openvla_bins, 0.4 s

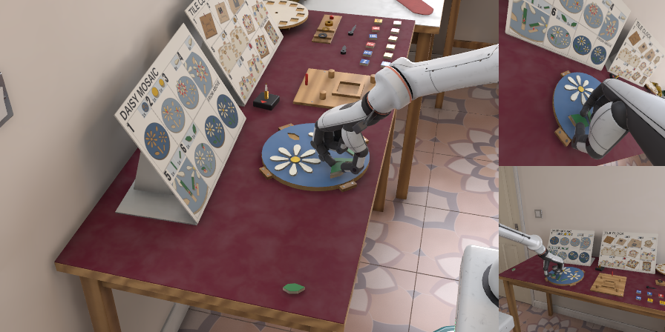R 206 4 1539, 6 81 58, -72 -37 59, 7, tips 24 44 155, 25 83 158, 9 62 98, -14 58 87, -30 57 78. Base. Camera 969, -3 -79 -61

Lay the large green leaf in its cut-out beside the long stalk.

128 130 130 121 124 135 0 128 128 128 128 128 128 128 128 128 128 128 128 128 128 128 128 128 128
